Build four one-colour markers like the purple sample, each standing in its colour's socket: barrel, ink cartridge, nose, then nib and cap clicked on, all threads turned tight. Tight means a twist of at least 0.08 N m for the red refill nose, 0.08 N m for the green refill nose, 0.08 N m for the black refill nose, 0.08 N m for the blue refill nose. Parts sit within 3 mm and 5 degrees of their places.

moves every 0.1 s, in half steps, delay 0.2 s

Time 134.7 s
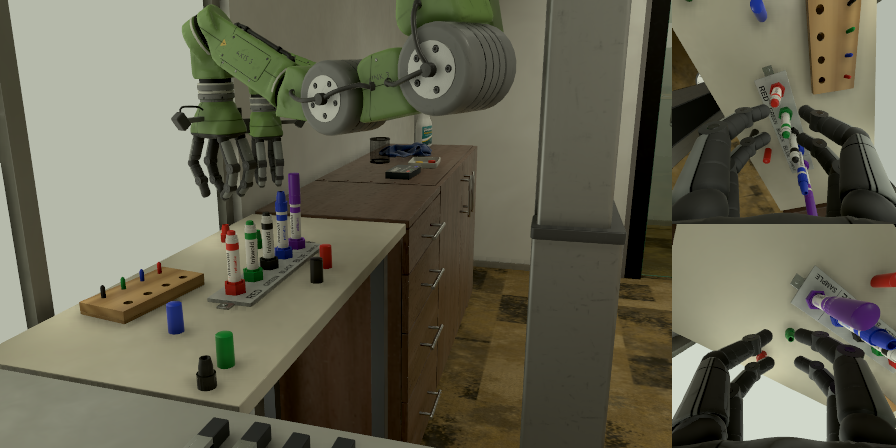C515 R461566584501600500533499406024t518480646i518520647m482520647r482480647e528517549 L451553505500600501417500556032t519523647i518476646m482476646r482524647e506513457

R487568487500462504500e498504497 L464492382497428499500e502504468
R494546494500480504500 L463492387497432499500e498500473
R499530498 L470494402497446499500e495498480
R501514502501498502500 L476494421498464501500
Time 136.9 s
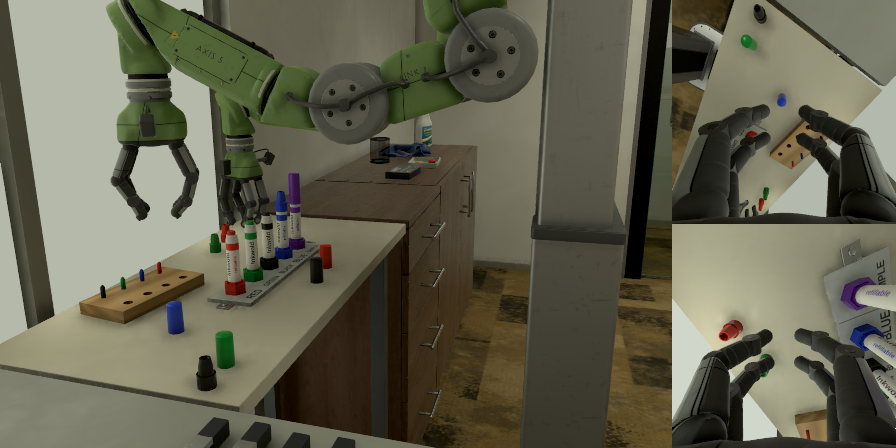C515 R447583577500600500578500437024t518480646i518520647m482520647r482480647e520519548 L438550464499600500402499481032t519523647i518476646m482476646r482524647e508514444

R454502485501464502500 L503498501
R473506490499480503500
R490506494
R499504498501498502500
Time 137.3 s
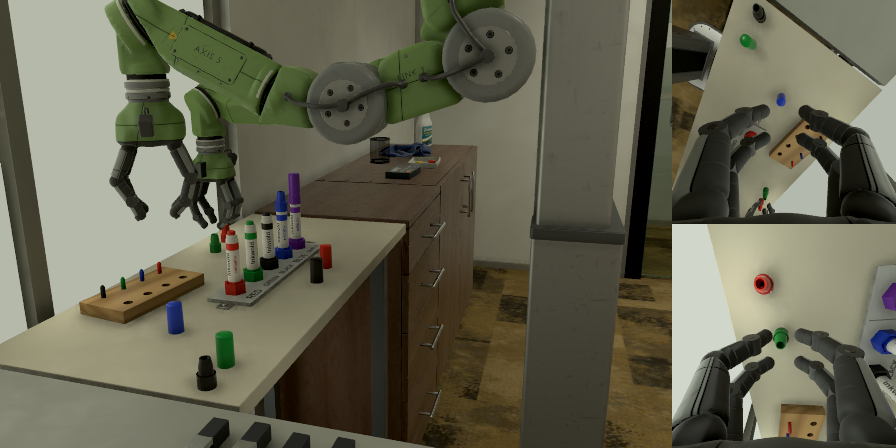C515 R434584574501600500594499465024t518480646i518520647m482520647r482480647e508513549 L437550464500600500402500481032t519523647i518476646m482476646r482524647e508514444

R502504499
R502502499500500500500
hold
hold
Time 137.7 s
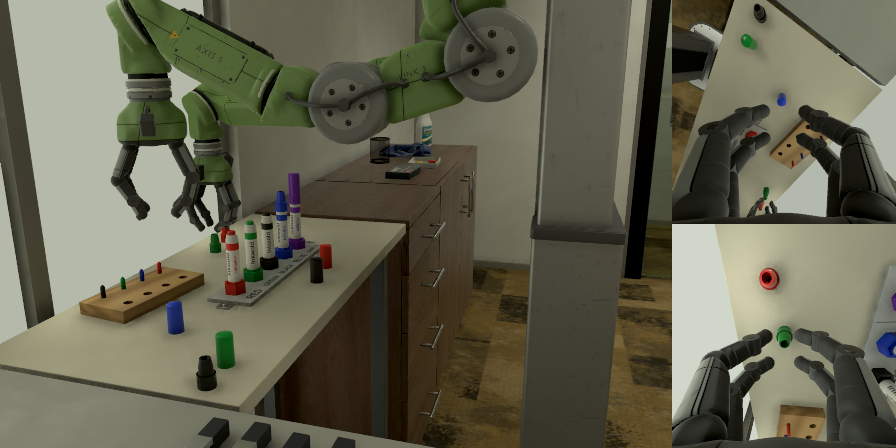C515 R433585573500600500595500468024t518480646i518520647m482520647r482480647e506513549 L438550464500600500402499481032t519523647i518476646m482476646r482524647e508514444

hold
hold
R503508501e497490502
R503522498
R503536498
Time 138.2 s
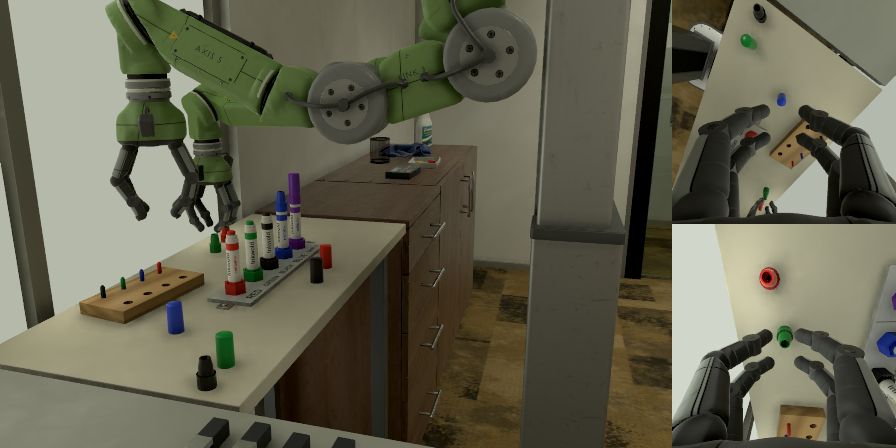C515 R433585573500600500595500467024t518480646i518520647m482520647r482480647e506513549 L437550464500600500402500481032t519523647i518476646m482476646r482524647e508514444

R502542499 L502500499
R502534499
R502524499
R502512499
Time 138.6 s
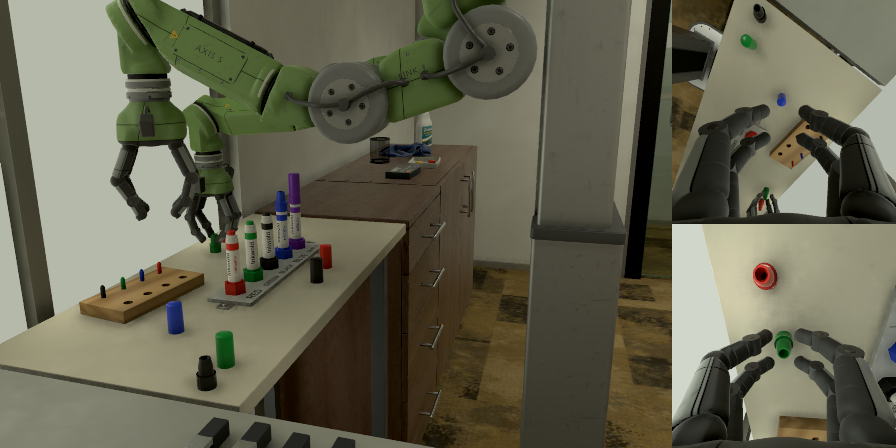C515 R433593573501600500595500467024t518480646i518520647m482520647r482480647e505514550 L437550464500600500402499481032t519523647i518476646m482476646r482524647e508514444

R503506501
hold
hold
hold
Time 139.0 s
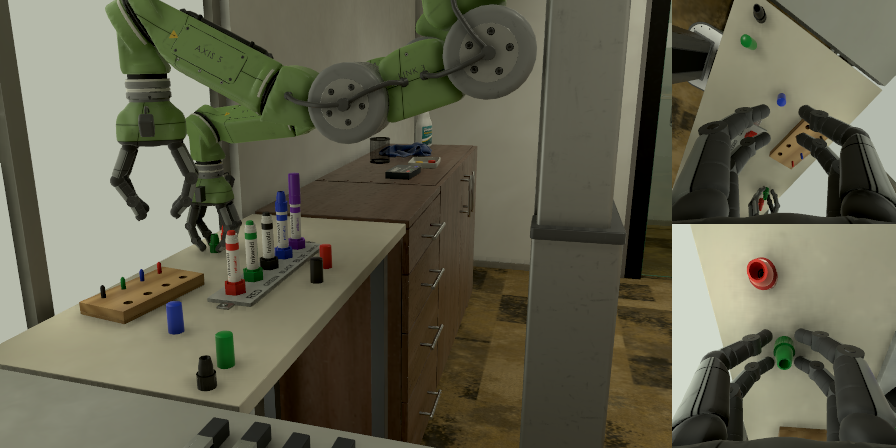C515 R433596573500600500595500467024t518480646i518520647m482520647r482480647e505515550 L437550464500600500402500481032t519523647i518476646m482476646r482524647e508514444

Rt500504500i500494500m500494500r500506500
hold
Rt500504500r500506500
Rt500504501i500494500m500494500r500506500
Rt500504500i500494500m500494500r500506500
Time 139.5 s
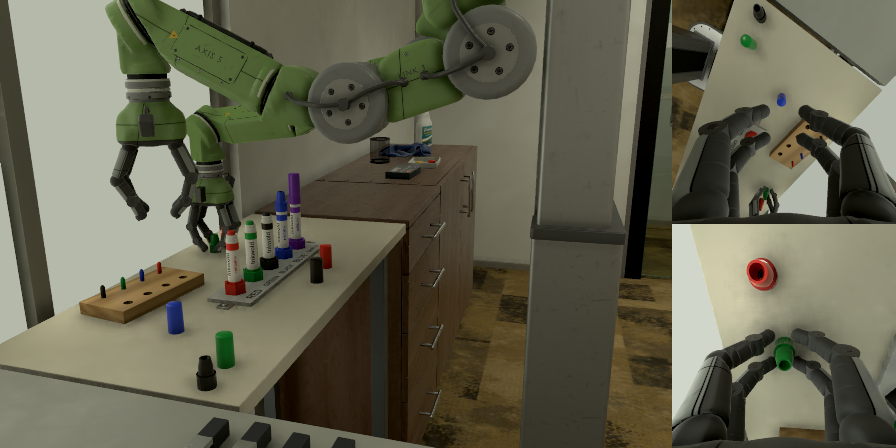C515 R433596573500600500595500467016t518484646i518515647m482515647r482485647e505515550 L437550464500600500402500481032t519523647i518476646m482476646r482524647e508514444

Rt500505500i500494500m500494500r500506500
Rt500506500i500494500m500494500r500506500
Rt500505500i500494500m500494500r500506500
Rt500505500
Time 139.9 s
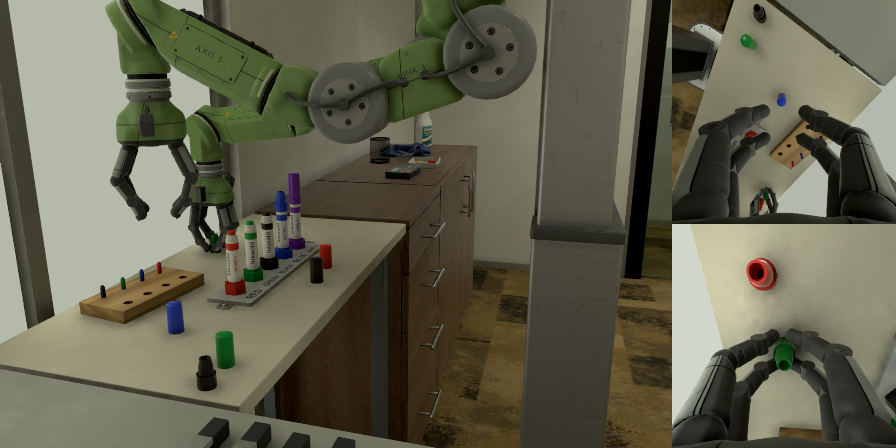C515 R433596573500600500595500467004t518489647i518509647m482509647r482491647e505515550 L437550464500600500402500481032t519523647i518476646m482476646r482524647e508514444

Rt500503499i500496498m500495498r500505498
Rt500508497i500489495m500488495r500512495
Rt500512494i500483491m500482491r500518491
Rt500513494i500481491m500481490r500519490
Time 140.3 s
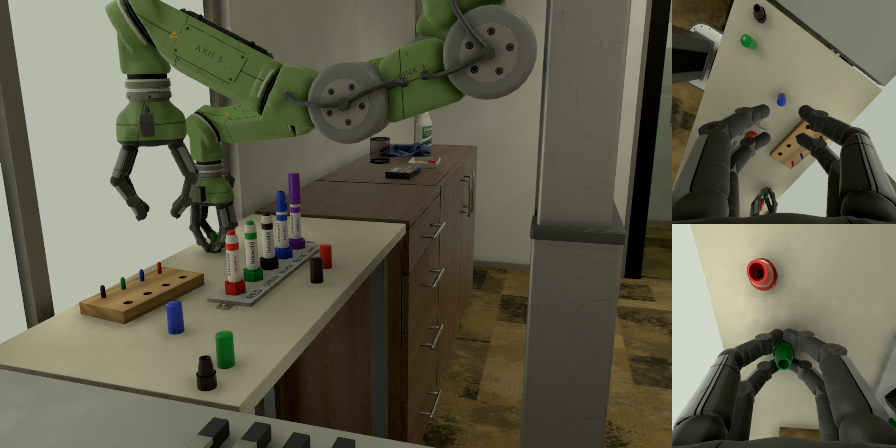C515 R433596573500600500595500467000t518493647i518506647m482507648r482494648e505515550 L437550464500600500402500481032t519523647i518476646m482476646r482524647e508514444

Rm500481490
hold
R502492499
R503478498
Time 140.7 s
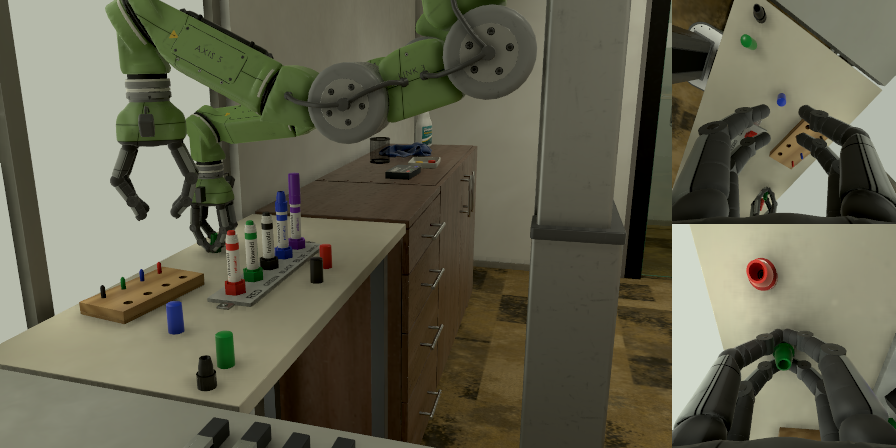C515 R433597573500600500595500467000t519494647i518505647m482505647r482495647e505515550 L437550464500600500402500481032t519523647i518476646m482476646r482524647e508514444

R506458494498494501500
R510436485500484500500
R520426467500468500500
R532424444500448500500
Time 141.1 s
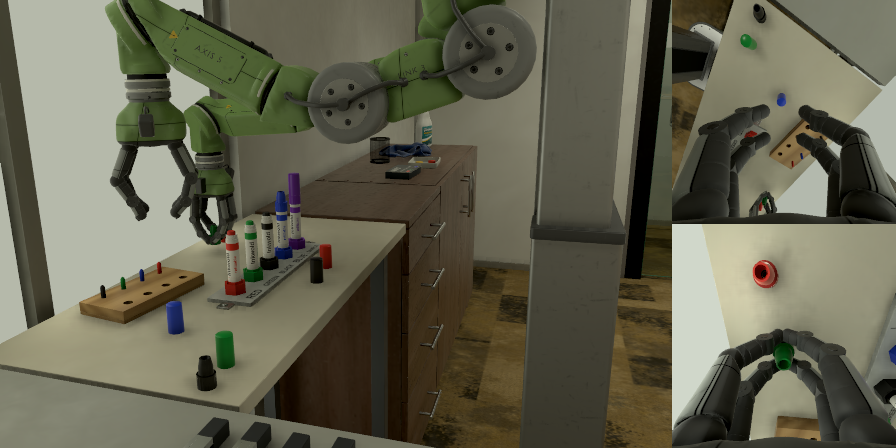C515 R434590572500600500596500471000t519494647i518505647m482505647r482495647e506515549 L437550464500600500402500481032t519523647i518476646m482476646r482524647e508514444

R545430422499434498500
R551440407499426498500
R555448400499422498500
R555456397501422497500e555496463
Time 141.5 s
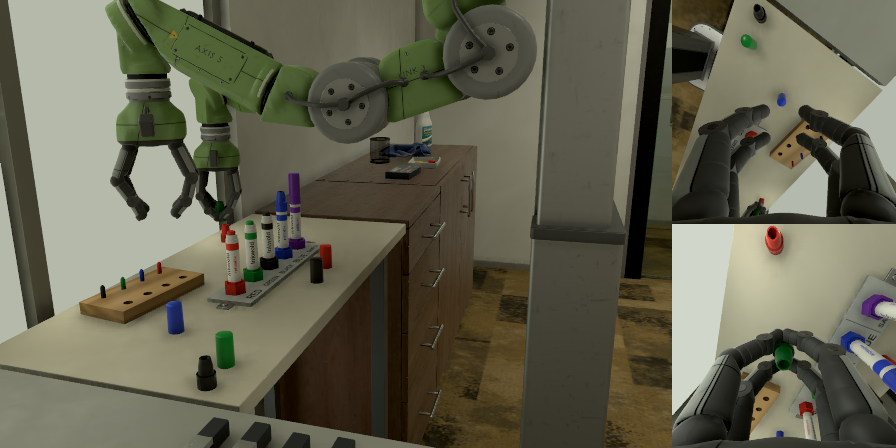C515 R441574559499600500599501511000t519494647i518505647m482505647r482495647e515512543 L437550464500600500402500481032t519523647i518476646m482476646r482524647e508514444

R555462397501424497500e551514465
R556466399499428498500
R551474409499438498500
R540482427499458498500 L503498501500500500500
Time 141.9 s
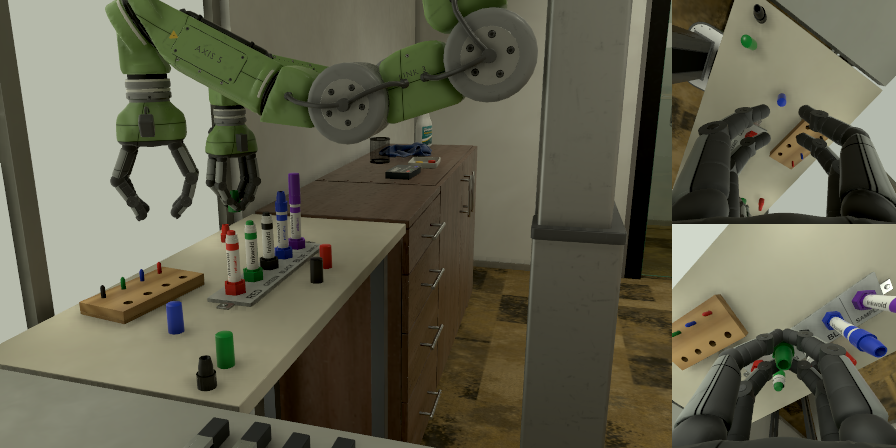C515 R453565537499600501577500564000t519494647i518505647m482505647r482495647e528512534 L437550464500600500402500481032t519523647i518476646m482476646r482524647e508514444

R529496448498476497500
R516510472499490498500
R507516489
R502512496497500499500
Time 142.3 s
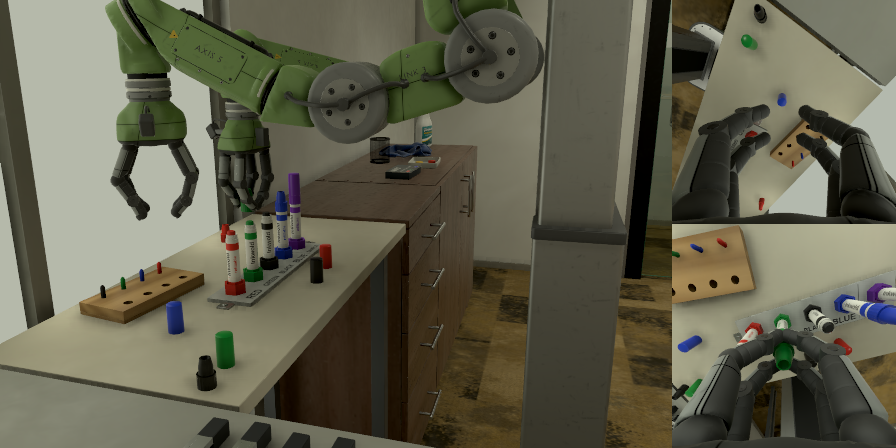C515 R460562523500600500557500582000t519494647i518505647m482505647r482495647e536511530 L438550464500600500402500481032t519523647i518476646m482476646r482524647e507514444

R502506499
hold
hold
hold
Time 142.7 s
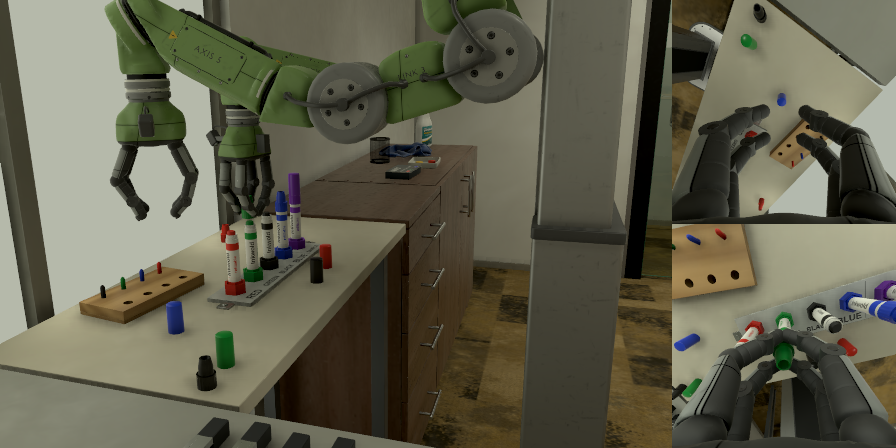C515 R461565522500600499556501583000t519494647i518505647m482505647r482495647e537512530 L437550464500600500402500481032t519523647i518476646m482476646r482524647e507514444

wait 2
R503506501
R505512501
R504516500
R503516501
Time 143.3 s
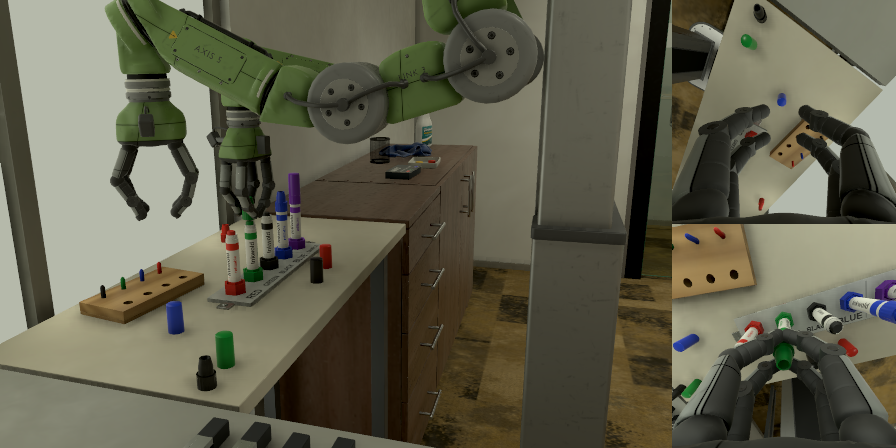C515 R461566522500600499556500583000t519494647i518505647m482505647r482495647e537512530 L437550464500600500402500481032t519523647i518476646m482476646r482524647e507514444

R503512501
R502506499
hold
R503500501
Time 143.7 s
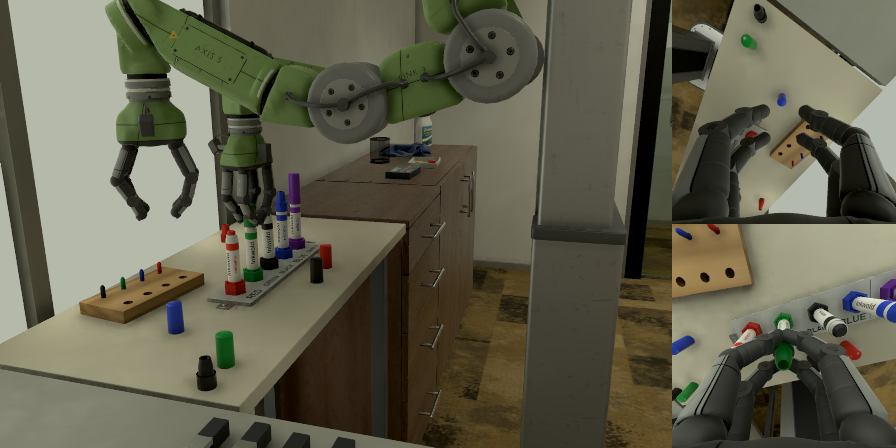C515 R461569522500600499556501583000t519494647i518505647m482505647r482495647e537514530 L437550464500600500402500481032t519523647i518476646m482476646r482524647e507514444

Rt500510495i500485492m500484492r500516492
Rt500508496i500487494m500486494r500513494
hold
hold
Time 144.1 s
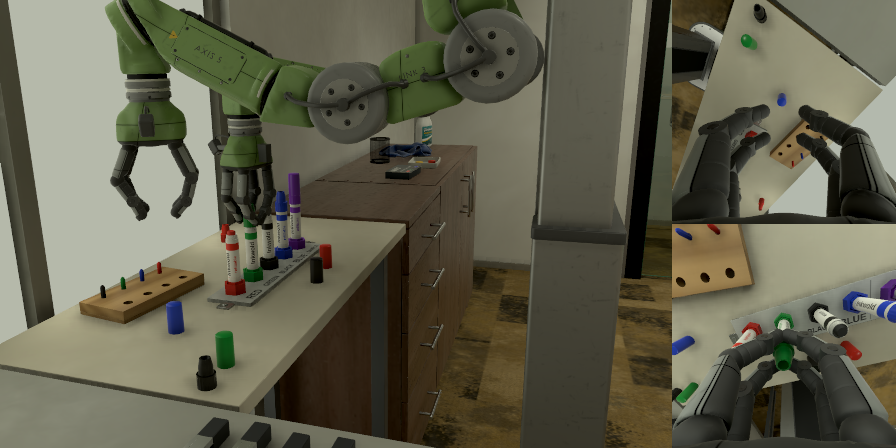C515 R461569522500600499556501583000t519494647i518505647m482506647r482495647e537514530 L437550464500600500402500481032t519523647i518476646m482476646r482524647e507514444

Rm500486493
hold
R502500499500526500500
R500500500500570500500
R501500502500602500500
R503500501500612500500t500510496i500486493m500485493r500515493
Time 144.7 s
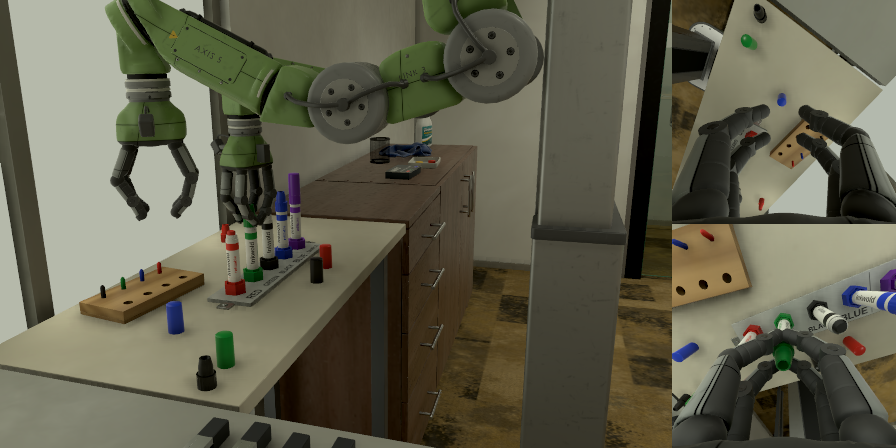C515 R461569522500600499568500573000t519493647i518504647m482506647r482495647e537514530 L437550464500600500402500481032t519523647i518476646m482476646r482524647e507514444

R503500501500612500500t500511495i500484492m500483491r500517491
R503500501500612500500t500512494i500483491m500481490r500518490
R503500501500614500500
R503500501500612500500m500483491
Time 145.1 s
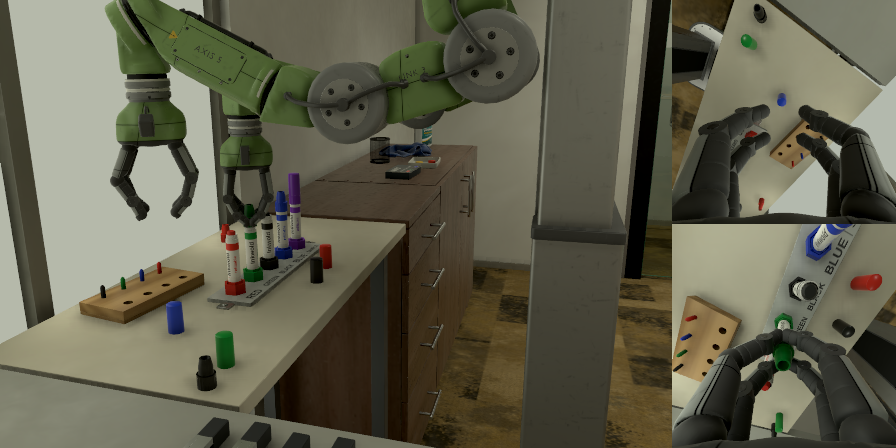C515 R461569522500600500600500498000t519494647i518504647m482504647r482496646e537519530 L437550464500600500402500481032t519523647i518476646m482476646r482524647e507514444

R503500501500612500500
R501498502500612500500
R503500501500612500500
R503500501500612500500
